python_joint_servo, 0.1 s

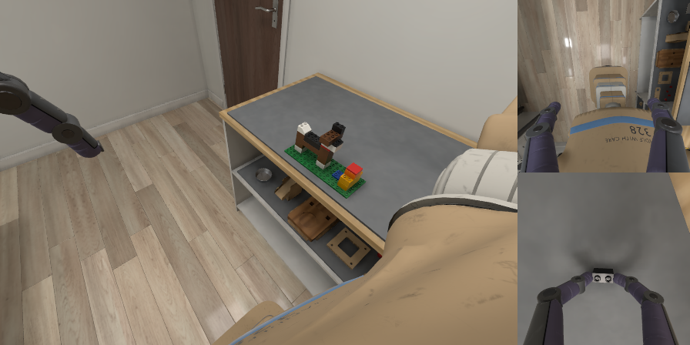R joints 155 78 82 45 53 44 -14, 20 -793 33, 0 0 -100, -81 58 0, 28, tips 0 -24 146, 0 21 146. L joints 169 -6 -120 83 -61 81 -91, 278 51 400, 0 0 -100, 0 -100 0, 126, tips 0 75 146, 0 -74 147. Torso joints 444. Base. Head -38 48. Camera 86 -53 511, 53 -41 -74, -62 -79 0
right.servo_j([2.697, 1.362, 1.436, 0.784, 0.925, 0.765, -0.239])
right.gripper.move(0.028)
right.move_thumb(0.000, -0.024, 0.146)
right.move_index(0.000, 0.021, 0.146)
left.servo_j([2.958, -0.104, -2.097, 1.447, -1.060, 1.412, -1.583])
left.gripper.move(0.126)
left.move_thumb(0.000, 0.075, 0.146)
left.move_index(0.000, -0.074, 0.147)
torso.move(0.444)
base.move(0.000, 0.000, 0.000)
head.move(-0.663, 0.836)

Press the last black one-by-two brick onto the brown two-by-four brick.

right.gripper.move(0.010)
right.move_thumb(0.000, 0.010, 0.128)
right.move_index(0.000, -0.024, 0.117)
